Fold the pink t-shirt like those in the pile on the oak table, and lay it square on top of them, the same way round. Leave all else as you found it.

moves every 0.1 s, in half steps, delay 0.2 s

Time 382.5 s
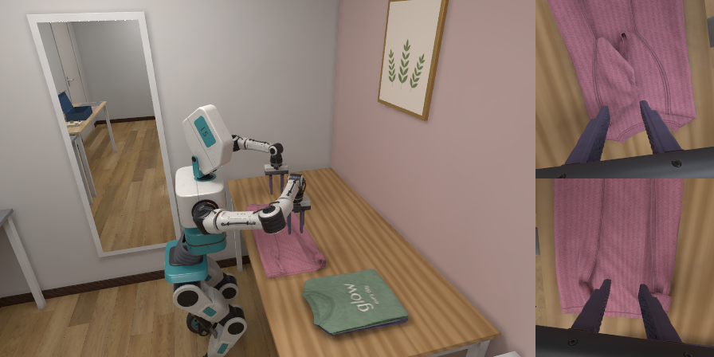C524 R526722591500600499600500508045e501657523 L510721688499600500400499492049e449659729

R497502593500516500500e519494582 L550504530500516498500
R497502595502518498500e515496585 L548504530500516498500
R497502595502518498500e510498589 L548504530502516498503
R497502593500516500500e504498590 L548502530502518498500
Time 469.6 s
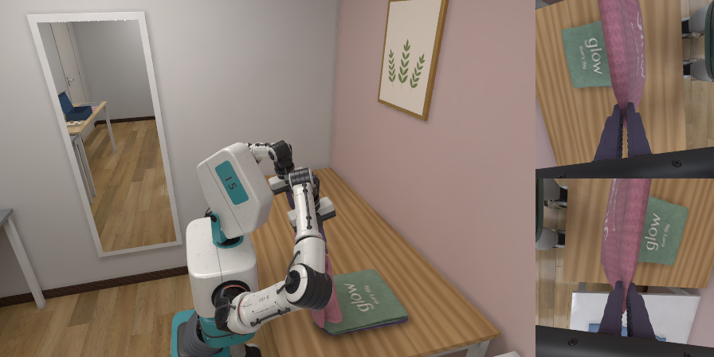C524 R536659466526596506594474522007e515624394 L523659523525597506406526478007e478621583

hold
hold
hold
hold
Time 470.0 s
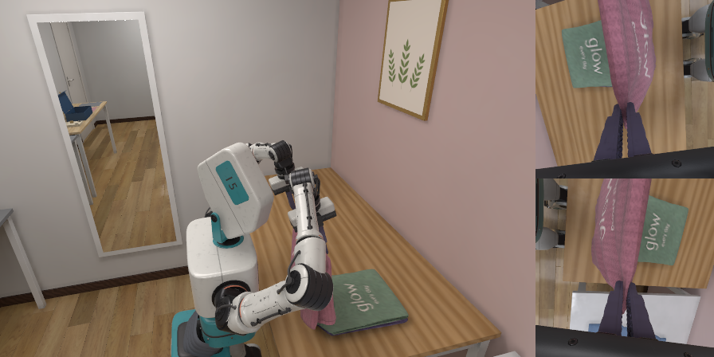C524 R536659466526597506594474522007e516624394 L523659523525597506406526478007e478621583

hold
hold
hold
hold
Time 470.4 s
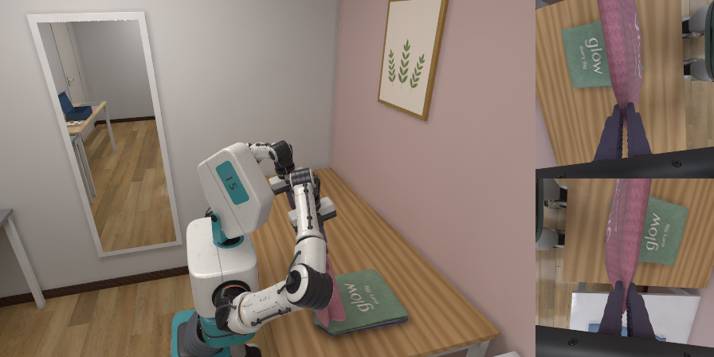C524 R536659466526597506594474522007e516624394 L523659523525597506406526478007e478621583

hold
hold
hold
hold
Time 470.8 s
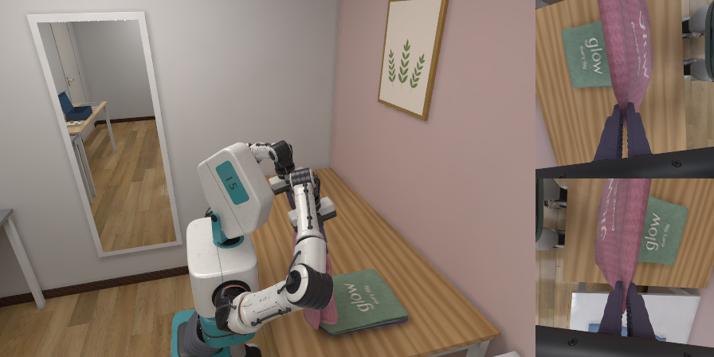C524 R536659466526597506594474522007e516624394 L523659523525597506406526478007e478621583

hold
hold
hold
hold
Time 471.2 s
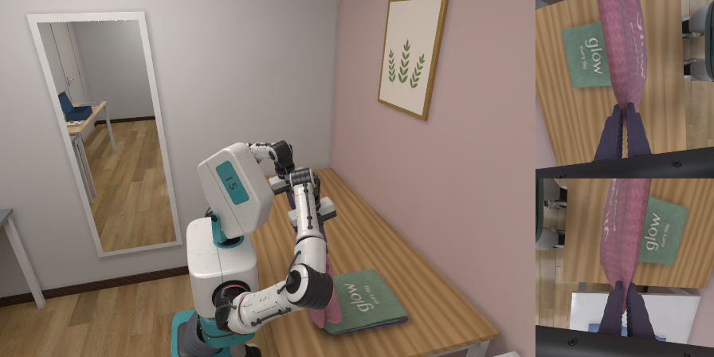C524 R536659466526597506594474522007e516624394 L523659523525597506406526478007e478621583

hold
hold
hold
hold
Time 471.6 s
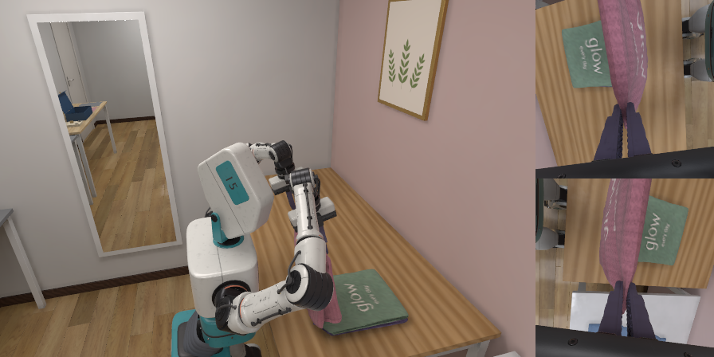C524 R536659466526597506594474522007e516624394 L523659523525597506406526478007e478621583

hold
hold
hold
hold
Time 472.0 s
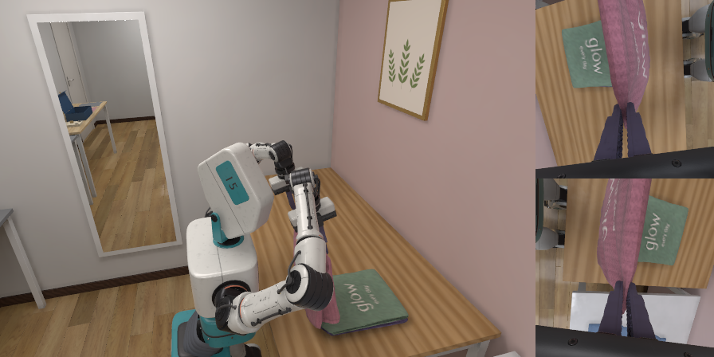C524 R536659466526597506594474522007e516624394 L523659523525597506406526478007e478621583

hold
hold
hold
hold
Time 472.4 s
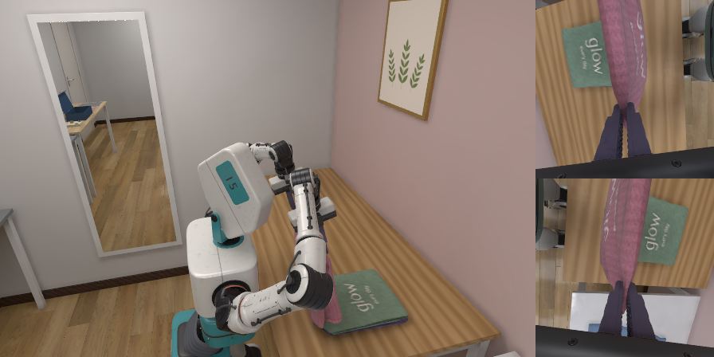C524 R536659466526597506594474522007e516624394 L523659523525597506406526478007e478621583

hold
hold
hold
hold
hold
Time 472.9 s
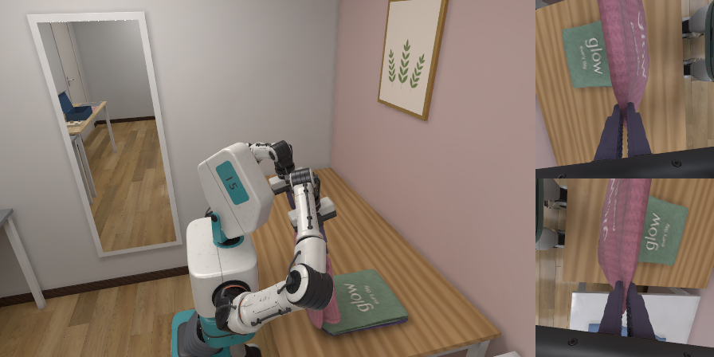C524 R536659466526597506594474522007e516624394 L523659523525597506406526478007e478621583

hold
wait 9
R494502499500500502500 L494502499500500502500
R486504500499500504500 L486504500499500504500
R484506499499502504500 L484506501499502504500
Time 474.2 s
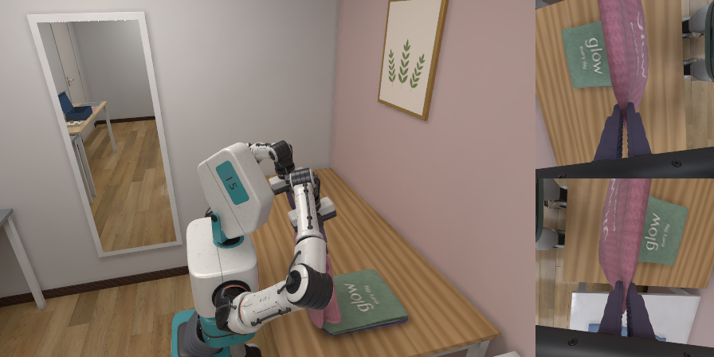C524 R536659466525597506594474522007e516624394 L523659523524597506406525478007e478621583

R484506501499502504500 L484508501499502504500
R484508501499500506500 L486508500499500506500
R486508500499500506500 L486508500499500506500
R488510500499500506500 L486508500499500506500
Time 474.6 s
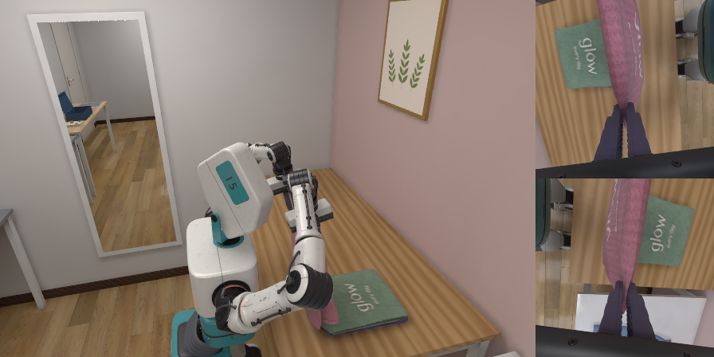C524 R532660466522597505595478522007e516624394 L519660523521598505405522478007e478622584

R486510502499500508500 L488508502499500506500
R488510502499500508500 L489510502499502508500
R490512500499502508500 L489512502497502508500
R492514501499502508500 L492514501497500508500
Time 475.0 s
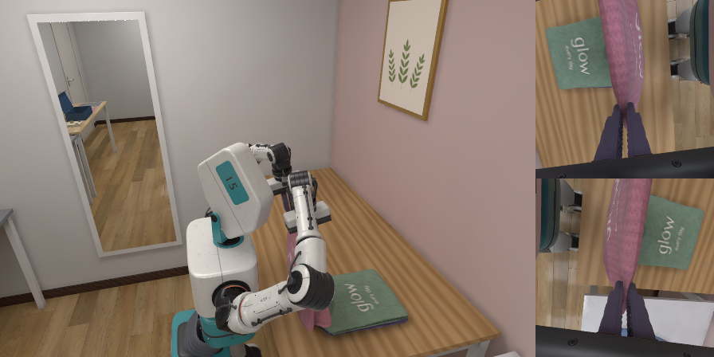C524 R530662466517598504596483522007e517625394 L517662524517599504404517478007e478623585

R492512501499500508500 L492514501499500508500
R494514501499500508500 L494514501499500508500
R496516501499500508500 L496514501499500508500
R500516502499500506500 L500516500499502506500
